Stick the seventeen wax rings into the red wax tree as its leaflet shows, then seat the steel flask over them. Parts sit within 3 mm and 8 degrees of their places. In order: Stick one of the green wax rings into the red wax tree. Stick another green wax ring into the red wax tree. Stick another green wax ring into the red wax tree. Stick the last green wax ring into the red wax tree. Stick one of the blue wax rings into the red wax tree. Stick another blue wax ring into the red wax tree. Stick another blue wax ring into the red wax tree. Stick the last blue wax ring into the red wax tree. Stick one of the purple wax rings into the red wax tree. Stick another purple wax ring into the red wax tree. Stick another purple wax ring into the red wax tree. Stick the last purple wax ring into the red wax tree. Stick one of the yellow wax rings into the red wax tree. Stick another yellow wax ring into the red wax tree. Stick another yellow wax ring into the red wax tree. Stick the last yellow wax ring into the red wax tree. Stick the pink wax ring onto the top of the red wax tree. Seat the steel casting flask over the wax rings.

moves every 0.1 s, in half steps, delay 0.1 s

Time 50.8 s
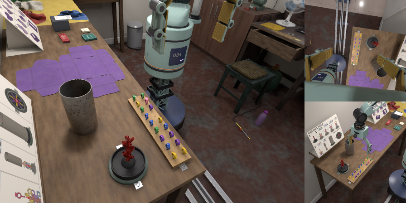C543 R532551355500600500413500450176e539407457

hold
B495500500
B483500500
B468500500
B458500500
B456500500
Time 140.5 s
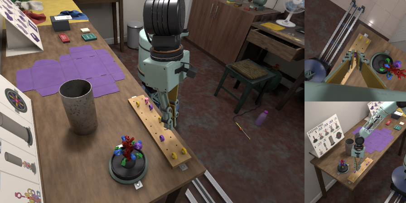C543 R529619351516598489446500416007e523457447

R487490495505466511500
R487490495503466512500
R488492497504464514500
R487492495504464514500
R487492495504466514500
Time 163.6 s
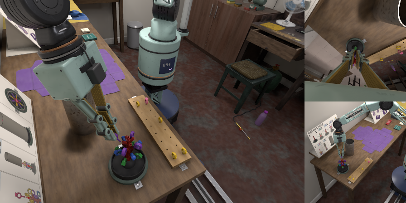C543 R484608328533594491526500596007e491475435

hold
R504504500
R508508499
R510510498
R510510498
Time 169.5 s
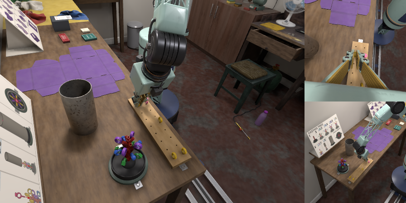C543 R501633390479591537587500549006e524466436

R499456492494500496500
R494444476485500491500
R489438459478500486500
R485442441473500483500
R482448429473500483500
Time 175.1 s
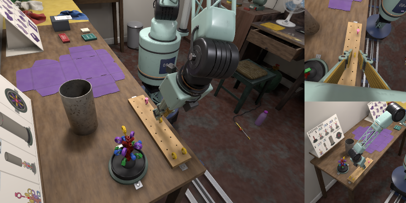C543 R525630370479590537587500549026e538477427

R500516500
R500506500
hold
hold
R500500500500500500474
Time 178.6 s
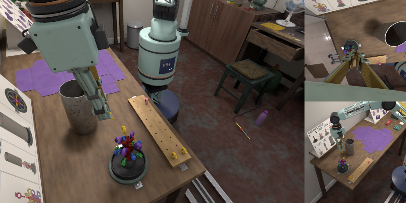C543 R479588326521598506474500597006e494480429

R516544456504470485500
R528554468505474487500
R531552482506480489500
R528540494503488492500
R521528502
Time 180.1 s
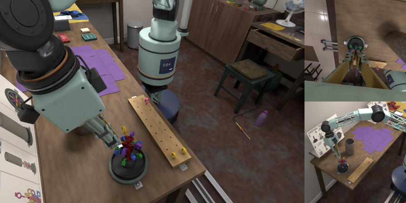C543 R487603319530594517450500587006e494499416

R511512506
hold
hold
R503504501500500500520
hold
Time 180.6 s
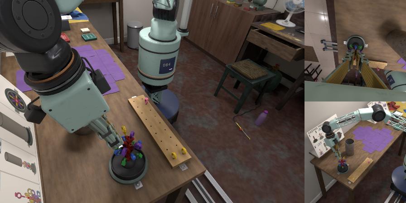C543 R488604319530594516451501587006e494498417

hold
hold
hold
R491490495
R483480490
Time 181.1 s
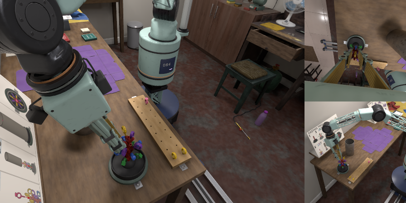C543 R488604319530594516451501587026e494498416

R476470486
R483466486500498500500
R507472497500490504500
R534482509495480509500
R550490513492472512500
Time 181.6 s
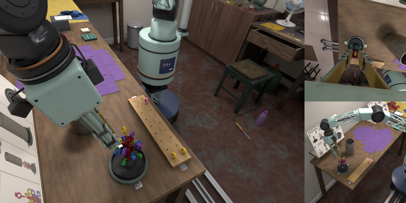C543 R488597318526595517444501583026e496497416

R548490514490468513500
R549494511489468514500
R548494514489468514500
R548496516488468512500
R548496514486468513500
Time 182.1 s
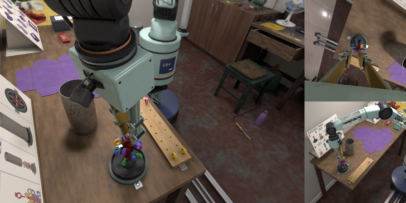C543 R501596321511599512421501562026e511482424

R548494514485468511500
R550496515484468509500
R546502515486468508500
R548502514485468506500
R547508512485468506500
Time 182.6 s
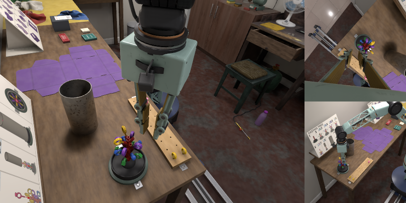C543 R514596325500600500406500534026e523468435

R546512515485468505500
R545518513484468503500
R541522513483468501500
R538528512483468501500
R533532510482468499500
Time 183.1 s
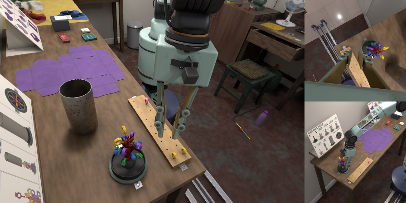C543 R526602329499599484400499504026e530459444

R530538509483468496500
R526542508483468496500
R520544506485468496500
R517544504484468494500
R512544501486470493500
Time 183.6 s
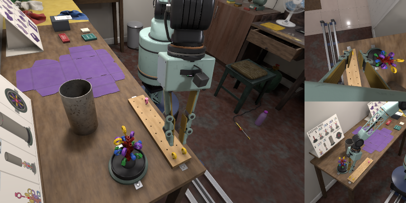C543 R533613330508595470404499473026e529457446

R505540502488474492500
R503538501488476492500
R503542501489478494500
R503544501490482493500
R501548497496490495500
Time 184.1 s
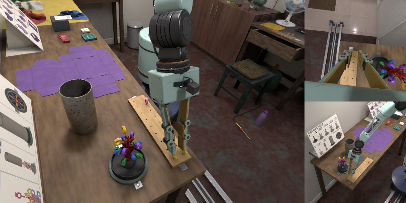C543 R535625331519591463412499452026e524461442

R499546498498496496500
R502538499
R498522501
hold
R500502500
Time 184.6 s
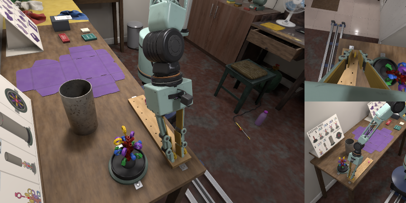C543 R534633331521590463413500451026e523466437

hold
hold
R500500500500500500474
hold
hold
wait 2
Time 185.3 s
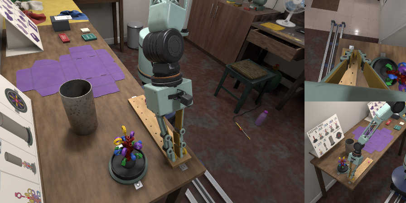C543 R534633331521590463413500451007e523466437

hold
hold
hold
R500496500
R500482500
R500466500501500502500
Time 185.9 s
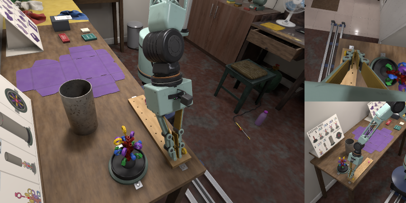C543 R534632331521590463413500451006e523465438

R497462497506500504500
R493464494512500508500
R490468491517500508500
R484462488520500511500
R473458479524500514500
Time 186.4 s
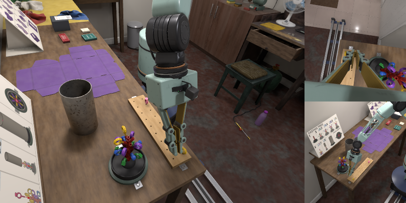C543 R533622330517594471413501451006e525463440

R464456472527500517500
R458458470530500518500
R456462469530500519500
R455464467529500520500
R454468466529500520500
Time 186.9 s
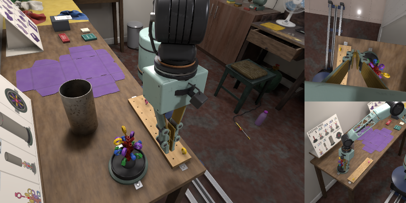C543 R523610322503600496413501450006e526474429

R454468466529500520500
R455472467528500518500
R459476472527500517500
R459480476524500516500
R458488484522500514500
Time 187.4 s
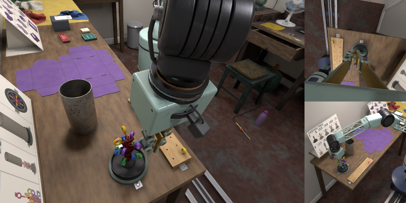C543 R511601314489597520413501451006e525499411

R460496494516500512500
R473506503
R488512507
hold
hold
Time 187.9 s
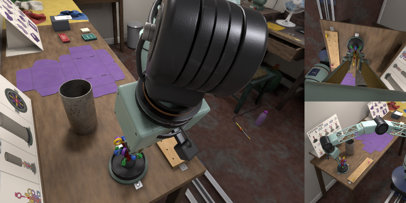C543 R503601313483594529413500451006e524509406

hold
hold
R497504503
R494506507
R494508507
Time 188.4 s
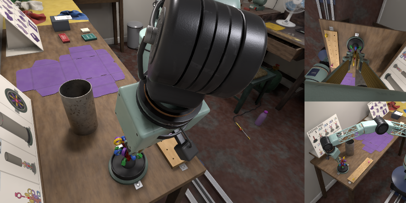C543 R503601314483594529413499451006e524508406

R497508508
R495510509
R494510511
R495508509
R497502503502500499500
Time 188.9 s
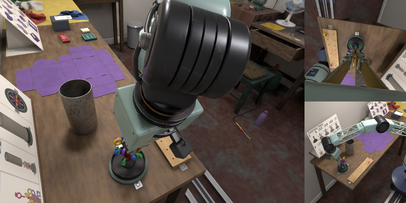C543 R502604316483594529413499451006e523504408

hold
hold
R499502503500500500520
hold
hold
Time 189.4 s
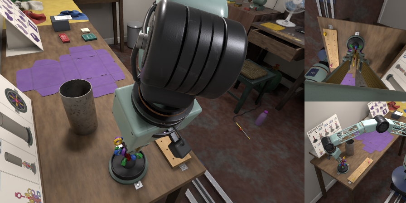C543 R502604316483594529413500451006e523505408

hold
hold
hold
hold
R505490491
R512480482
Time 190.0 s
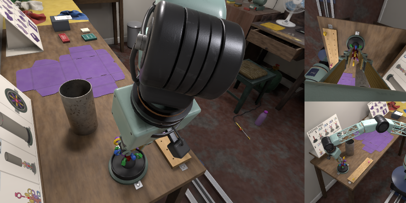C543 R502604316483594530413500451026e523506407

R517472475
R523474477500500500500
R537488495494500496500
R550508513486500493500
R555514526481500491500
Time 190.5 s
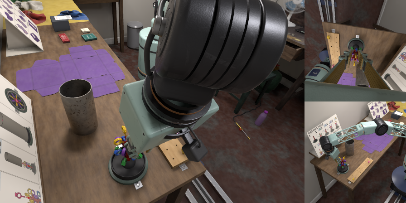C543 R509599312485595527413500451026e527503408

R555520530476500486500
R553524536474500485500
R557526540473500483500
R562530542470500481500
R561532543470500481500
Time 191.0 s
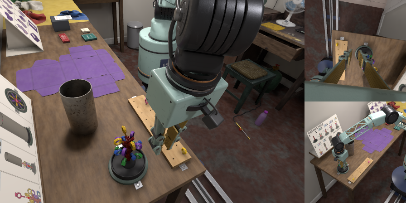C543 R524607321495600506413499450026e530476427

R560534546470500481500
R559542544471500480500
R555544541471500480500
R546550534474500481500
R536554528478500484500
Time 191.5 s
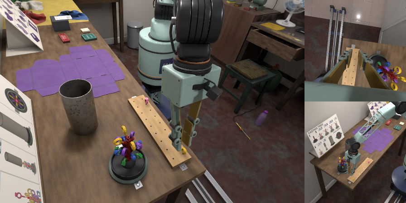C543 R540619332511597479413499451026e531461442

R521556519484500489500
R507554510
R499542503
R500530500
R501514502
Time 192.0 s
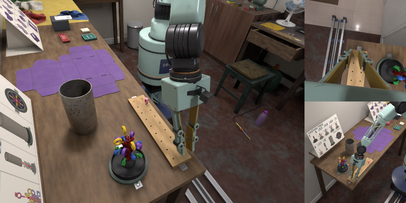C543 R544632335516594470413499451026e531464438

hold
hold
hold
R500500500500500500474
hold
hold
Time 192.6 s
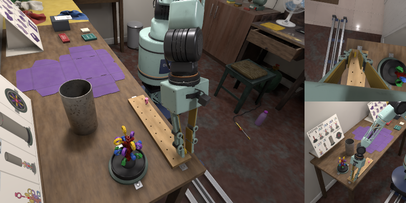C543 R544633336517594470413500451024e531464438

hold
hold
hold
hold
R500490500
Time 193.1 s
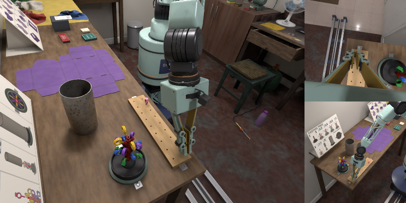C543 R544633336517594470413500451006e531464438

R500472500
R497458499503494501500
R493454499508484503500
R488460499512474508500
R485468500515468509500
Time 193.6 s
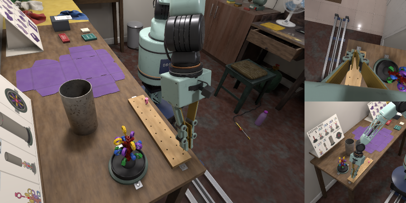C543 R542623336517596476419499441006e530461442

R484478498514466511500
R484482498514466511500
R484480498513466514500
R482482499511466515500
R482482499511466515500
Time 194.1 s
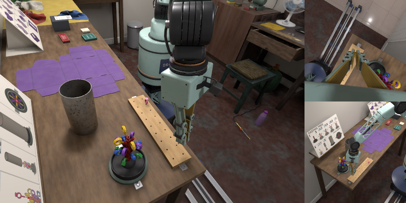C543 R538617335511599492442500418006e530464438

R479482498509466516500
R479482498510466518500
R479484498508468518500
R479486498506468519500
R479484498504466518500
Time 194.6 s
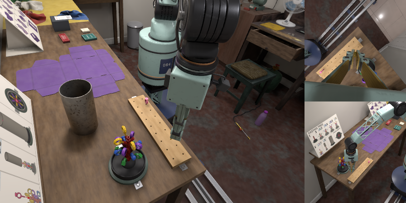C543 R532612335498600501471500404006e533467436

R479484498504466518500
R479484498502466519500
R479486498502466519500
R478484499500466520500
R477486497498466521500
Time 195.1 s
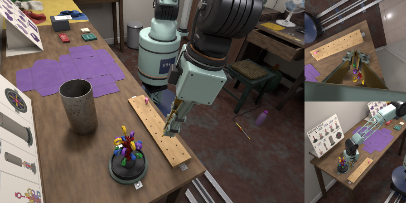C543 R526607334482598499504500400006e537465437

R479484498498466521500
R479484496495466519500
R477486497495466519500
R472482495495468518500
R463480495494470516500
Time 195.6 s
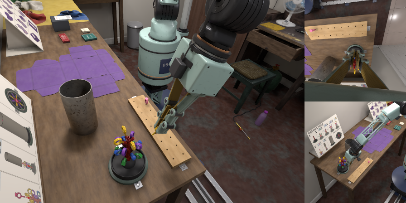C543 R519603333468594488535500406006e540460443

R456480493492474512500
R452488490493480510500
R460500489496488506500
R476508491499496503500
R491508495
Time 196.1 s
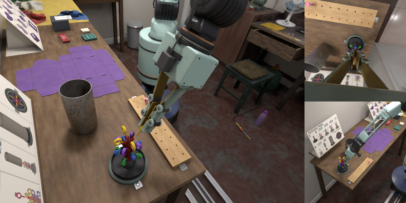C543 R509601331464591479550500413006e536457446

hold
hold
R496502500
R493506499
R492508497
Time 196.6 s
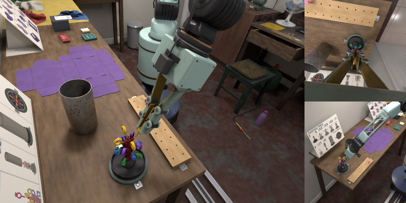C543 R508602331463591479549500413006e536458445

R491510495
R489512494
R489512494
R492508497
hold
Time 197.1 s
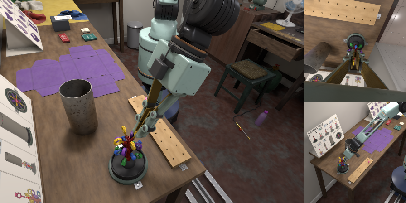C543 R506604330464591479549500413006e534459444

hold
R497502499500500500520
hold
hold
hold
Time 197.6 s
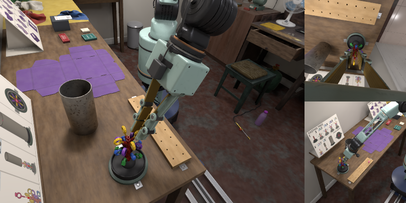C543 R505605330464591479549500413026e534459444

R502500499
hold
R505494502
R512484508
R522474514
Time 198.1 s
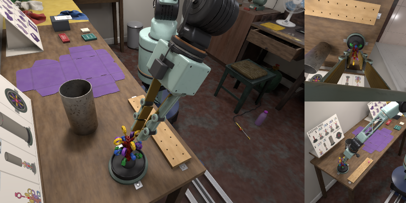C543 R507603330464591479550499413026e535458445

R529470520
R524476529502506499500
R516490541506516493500
R508504547508524488500
R502508549508530483500
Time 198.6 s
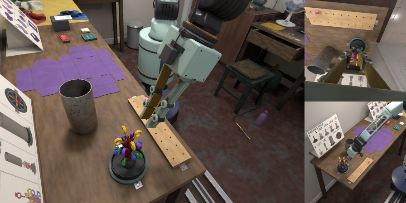C543 R512599339465592484540499409026e537454450

R500510550509534481500
R498514549508534479500
R498514549506534480500
R498514549506534480500
R499514546505534481500
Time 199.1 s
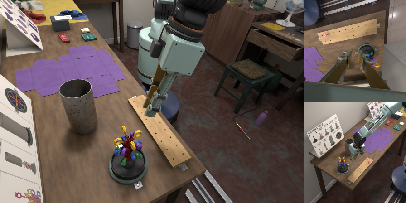C543 R512602353479598497510499400026e531452453

R497516547504532479500
R498516549501532478500
R494514546499534478500
R496514545500534480500
R497516547500532480500
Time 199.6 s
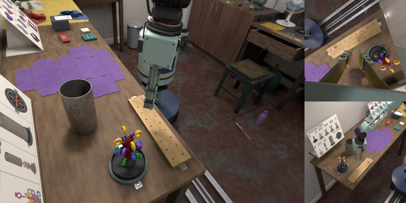C543 R511606366496600500478499402026e523448458

R497516547496532480500
R496514545494532481500
R496516545494534481500
R496518545494534481500
R496516545492532482500
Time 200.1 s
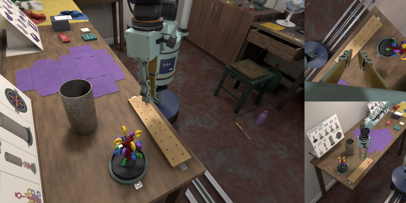C543 R510611378512599492449499414026e516443467

R496518545491532484500
R497520543489532485500
R497520543489530485500
R497522538490528487500
R497520532491524489500
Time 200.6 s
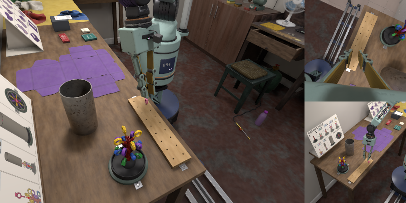C543 R510616390521595476425499433026e511439475

R499518527492522491500
R499518522492520492500
R500520520493516494500
R498524516494514496500
R498526516497512497500
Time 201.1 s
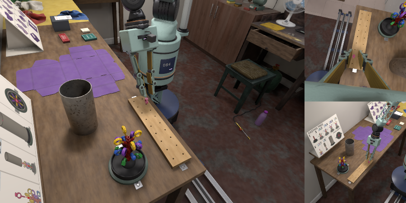C543 R509622396521591465415500448026e508439476

R497534512497508499500
R498544505
R501540502
R500524500
R500510500
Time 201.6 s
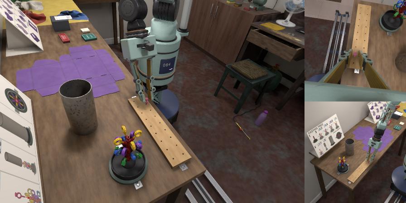C543 R509631398521590463413500451026e505444468

R500504500
hold
R500500500
R500500500500500500474
R500500500
hold
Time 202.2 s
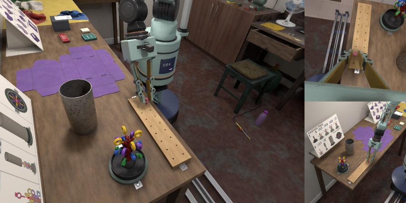C543 R509632398521591463413500451026e504444468

hold
hold
hold
R500498500
R500484500
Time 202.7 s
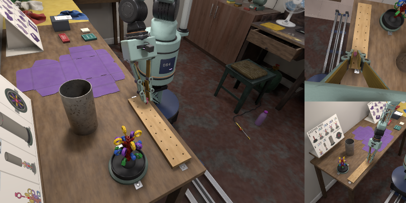C543 R509632398521591463413500451014e504444468

R499468498
R498450486
R495442465
R491442445
R487444425
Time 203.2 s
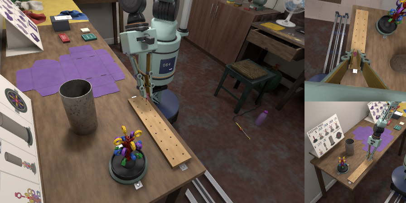C543 R508620392520591463413500451014e508439477

R484446415
R484448409
R484450404
R486450403
R485454402
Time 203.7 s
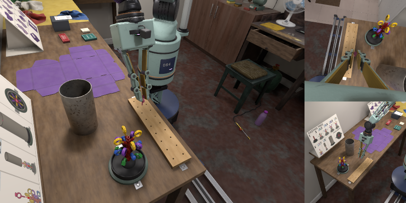C543 R503606368521591465413501450014e509441473

R485458402
R484460400
R484458400
R484466404
R485472412
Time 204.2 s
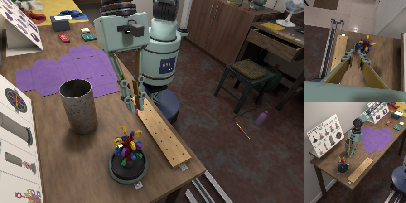C543 R499594341521592465413501450014e507448461

R489482426
R492494442
R496506462
R500514485
R502512499
